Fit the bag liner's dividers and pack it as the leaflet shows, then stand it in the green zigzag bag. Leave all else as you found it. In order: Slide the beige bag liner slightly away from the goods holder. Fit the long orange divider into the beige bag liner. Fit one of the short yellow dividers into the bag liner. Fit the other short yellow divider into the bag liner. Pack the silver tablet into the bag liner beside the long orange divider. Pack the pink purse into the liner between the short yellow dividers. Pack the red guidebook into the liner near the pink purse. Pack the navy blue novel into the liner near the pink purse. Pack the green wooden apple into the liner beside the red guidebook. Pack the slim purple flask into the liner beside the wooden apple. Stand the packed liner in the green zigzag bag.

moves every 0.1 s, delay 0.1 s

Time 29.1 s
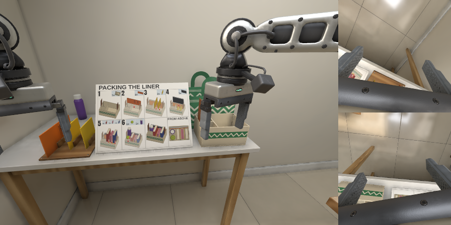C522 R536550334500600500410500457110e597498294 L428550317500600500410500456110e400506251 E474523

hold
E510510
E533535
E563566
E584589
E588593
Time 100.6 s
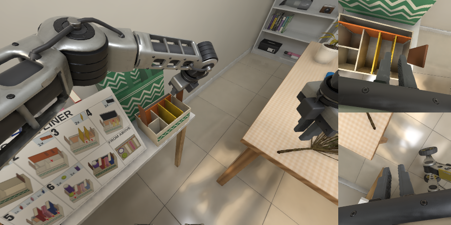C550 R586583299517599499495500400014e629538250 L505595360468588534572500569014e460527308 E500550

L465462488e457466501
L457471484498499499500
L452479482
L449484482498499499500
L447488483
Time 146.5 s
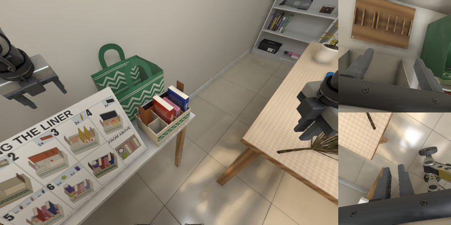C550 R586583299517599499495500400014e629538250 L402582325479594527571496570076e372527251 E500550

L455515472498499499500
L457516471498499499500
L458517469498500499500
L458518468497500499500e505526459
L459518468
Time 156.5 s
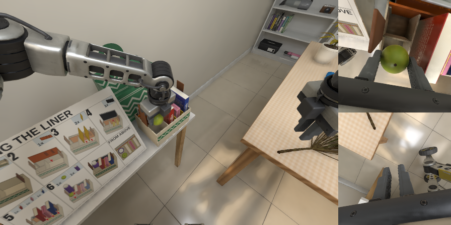C550 R586583299517598499495500400014e629538250 L489615334488599512572500569049e432532309 E500550

L500519500
L500518500
L500510500
L500503500500500500510
L500500500500500500509
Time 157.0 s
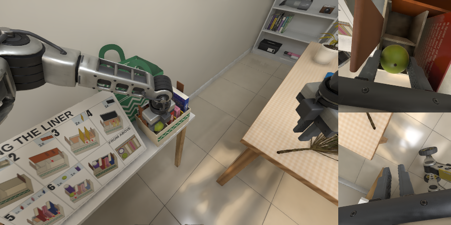C550 R586584299517598499495500400014e629538250 L489623334488599512572500569053e433536309 E500550

hold
hold
hold
hold
L500486500
L500472500
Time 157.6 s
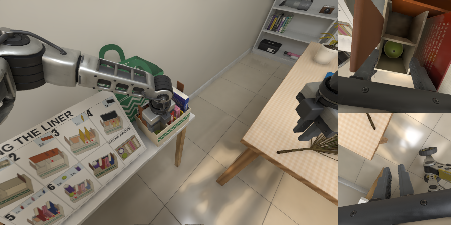C550 R586584299517598499495500400014e629538250 L489619334488599513572500569058e433535309 E500550

L500462500
L499459500
L493456500
L485457500
L471463502
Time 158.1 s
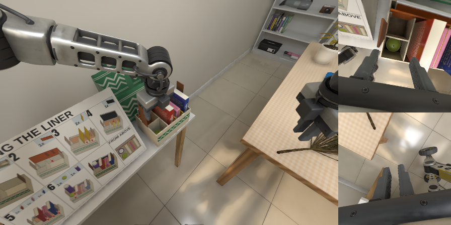C550 R586584299517599499495500400014e629538250 L486599334488599513572500569058e426523307 E500550

L460470503
L454474503e461483480
L453475502500500500507
L452476502
L451478502
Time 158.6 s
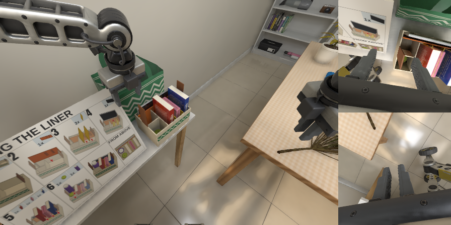C550 R586583299517599499495500400014e629538250 L462583335489599513572499569065e405514296 E500550

L450481503
L450483503
L449485503
L449487503
L448489503e478502473
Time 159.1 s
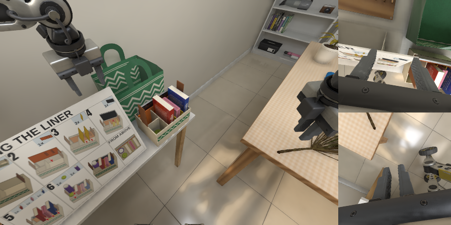C550 R586583299517599499495500400014e629538250 L432574337489599513572499569065e389515281 E500550

L447491503
L447494503
L448498503
L451507503
L457517502
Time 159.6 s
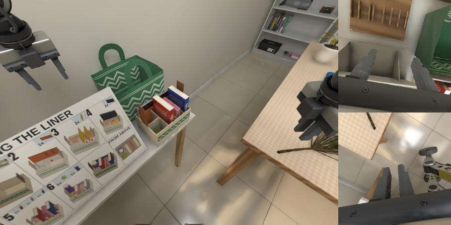C550 R586583299517599499495500400014e629538250 L405574339489599512572499569065e379520268 E500550

L473525501
L489526501
L497517501
L500506500
hold
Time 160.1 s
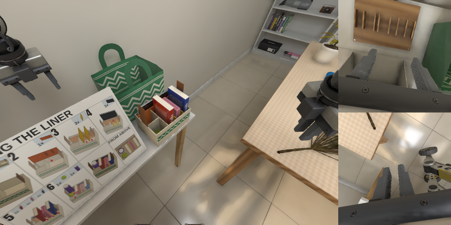C550 R586583299517598499495500400014e629538250 L400582339489599513572500569065e378523266 E500550

hold
B500500499
B504500490
B512500475
L501500502 B520499457
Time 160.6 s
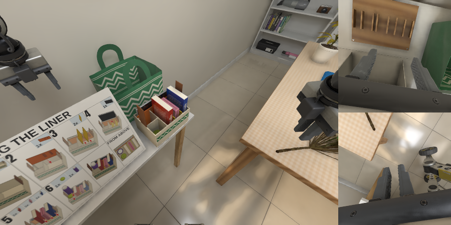C549 R586583299517598500495500400014e629538251 L400582339489599513572499569065e378524266 E500550

R501501501 B525499444
L502500502 B528498437
R501500499 B528498436
B525499441
B520499453
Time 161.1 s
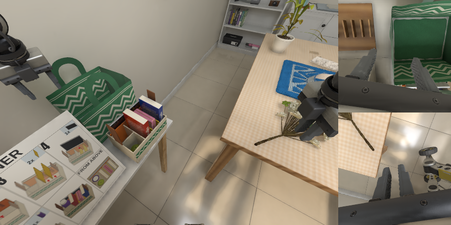C550 R587583299517599499495500400014e629537249 L400582339488599512572500569065e378523266 E500550

L499500498 B513499469
B506500488
R499500500 L498499498 B501500504
L498500498 B501500517
B503500528
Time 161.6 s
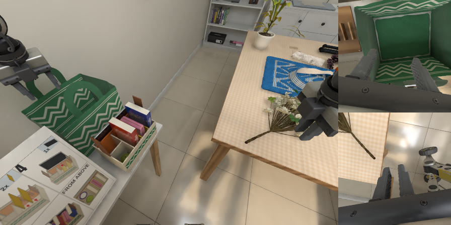C549 R586583299517599499495500400014e629538251 L400582339488599513572500569065e378523266 E500550

R500500501 L500500500 B506500539
R499500501 B507500549
B508501557
L499500500 B509501565
R499500501 B510501571
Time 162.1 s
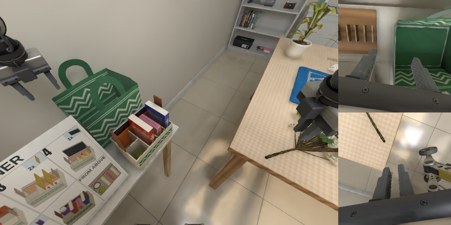C549 R586583299517599499495500400014e629538251 L399582339488599513572500569065e377524266 E500550

B510501575
L500500499 B510501578
L500500499500499500500 B510500580
B510500579
B510501576
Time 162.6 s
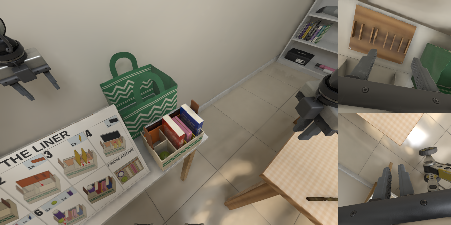C550 R586583300517598499495500400014e629538251 L399582339488599513572499570065e377524265 E500550

B510501572
B509501566
B508500559
B507500550
R501500499 B505500541
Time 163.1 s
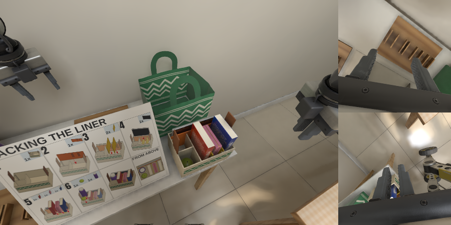C550 R586583300517598499495500400014e629538251 L399582339489599513572499570065e377524265 E500550

L501500501 B504500530
B503500519
L501500501500501501500
R501500500 L501500501
hold
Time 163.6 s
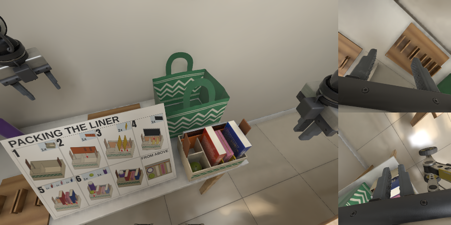C550 R586583299517598499495500400014e629538251 L400582339488598513572500569065e378523266 E500550

hold
hold
L485503499501500501500
L469505498502499501500
L456508496502498502500
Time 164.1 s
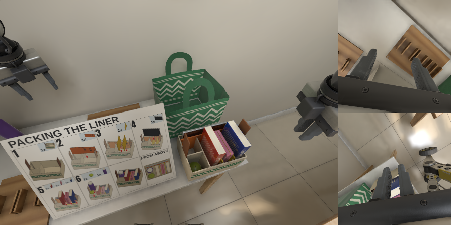C550 R586583299517599499495500400014e629538250 L391583338487598514572500570065e376525263 E500550

L449510496502498502500
L446510496502499503500
L445509496503499503500
L445510496503498503500
L445510496503498503500
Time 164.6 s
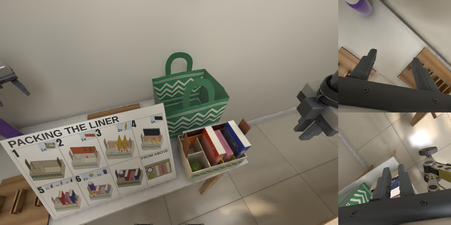C550 R586583299517599499495500400014e629538250 L362589336481597518569500572065e373529255 E500550

L445510496503499503500
L445509496503498503500
L446509496503498503500e502499505
L449509496502499503500
L456507497502499503500
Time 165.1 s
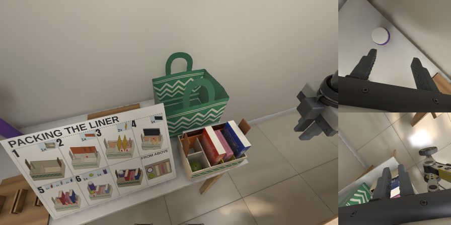C550 R586583299517598499495500400014e629538250 L336593334477595522568500573065e373530256 E500550

L467506498502499502500
L482503500
hold
L500500500
hold
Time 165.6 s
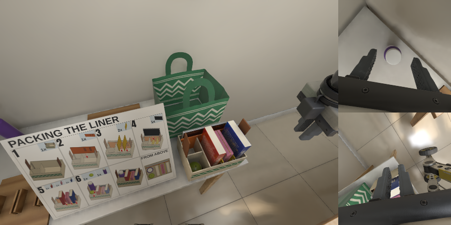C550 R586583299517598499495500400014e629538250 L327595334475594523567500574065e374531259 E500550

L500502500500499501494
L502512501
L504524501
L503531501
L501531500
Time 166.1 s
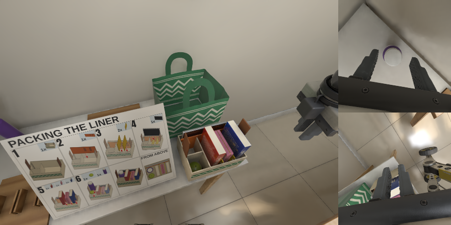C550 R586583299517598499495500400014e629538250 L328605334474594523567500575059e375533260 E500550

L500527500
L500521500500501500500
L500512500
hold
hold
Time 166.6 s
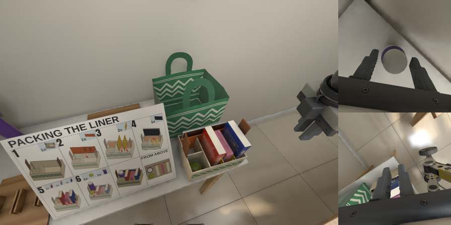C550 R586583299517598499495500400014e629538250 L328613334474594523567500574059e376536263 E500550

L501499500500500500460
L500500500500500500460
L500500500500500500460
L500500500500500500490
L500500500500499500490
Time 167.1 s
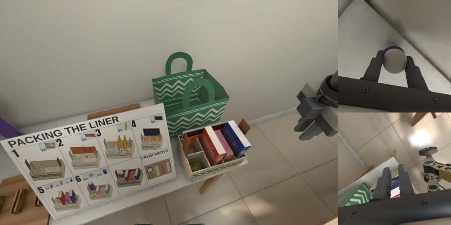C550 R586583299517598499495500400014e629538250 L328613334474594523567500574039e376536263 E500550

L500500500500500500490
hold
hold
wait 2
L500486500
L501470500
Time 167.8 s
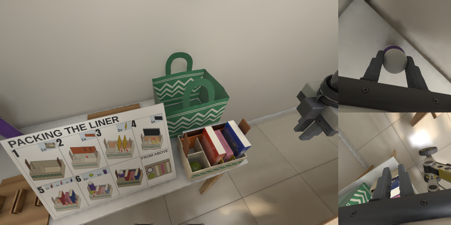C550 R586583299517598499495500400014e629538250 L328612334474594523567500574039e375536262 E500550

L508457501500502500500
L518453500500504500500
L531457501500507500500
L541465501500510500500
L547470502500512500500
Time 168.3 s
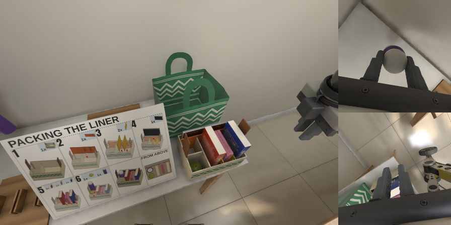C550 R586583299517598499495500400014e629538250 L338591334476594525573501568039e372531251 E500550

L548471502500512500500
L548472502500512499500
L549472502500512499500
L550473501500512499500
L550473501500513500500
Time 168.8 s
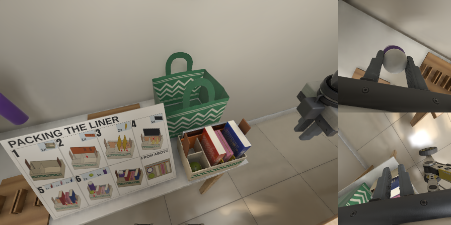C550 R586583299517598499495500400014e629538250 L363575335482594529586501551039e371530247 E500550

L551475500500513500500
L552476500500513499500e502491506
L551476499500513499500e503488509
L551477498500513500500
L552478498500513500500
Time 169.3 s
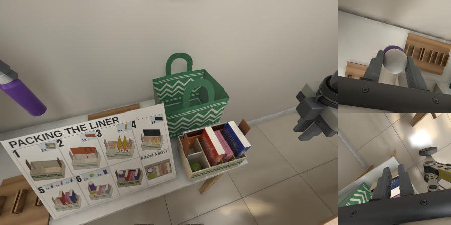C550 R586583299517598499495500400014e629538250 L390562335490594533596500529039e372526251 E500550

L552478497500513499500
L552480496499513499500
L553481496500513500500
L553482495500513500500e510481519
L553482494500513499500
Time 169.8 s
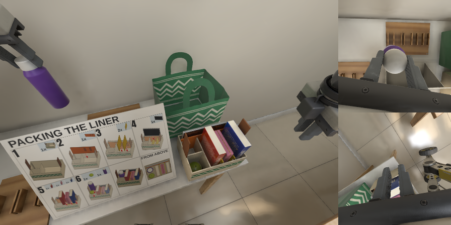C550 R586583299517598499495500400014e629538250 L418551333498594534600501505039e376518261 E500550

L553483494500513499500
L554485494500514500500
L554486493500514500500
L554487492500514500500e521479523
L554488491500513499500e524479522
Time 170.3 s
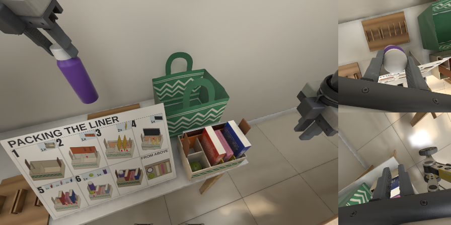C550 R586583299517598499495500400014e629538250 L447543329507594533598500480039e386507273 E500550

L554489491500513499500e526481522
L554489491500514500500e529482523
L554490490500514500500e531482522
L554492489500514499500
L554493488500514499500
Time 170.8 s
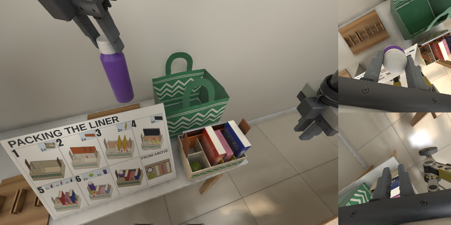C550 R586583299517598499495500400014e629538250 L479537323516594530589500454039e402498285 E500550

L554494488500514500500
L555495488501514500500
L554497487500514499500
L553500486500513499500
L549511488500512499500e539498512
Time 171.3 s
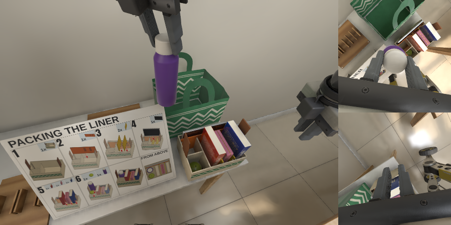C550 R586583299517598499495500400014e629538250 L505535317523594525576499435039e424493295 E500550

L543523489500511500500e534503511
L528538493500508500500
L513547497
L503543499
L500533499
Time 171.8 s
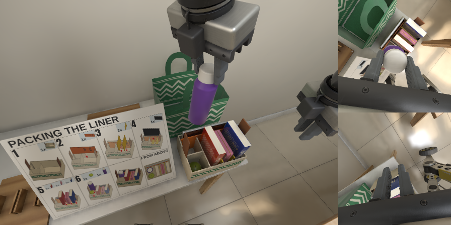C550 R586583299517598499495500400014e629538250 L522552313526594522566499425039e435499301 E500550

L500518499
hold
hold
L499499500
hold
hold
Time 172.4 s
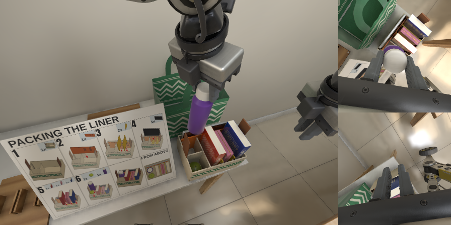C550 R586583299517598499495500400014e629538250 L522559312526594522566499425039e435501302 E500550

L500512500501501500500
L500527500501502499500
L500540500
L500546500
L500547499e507519508
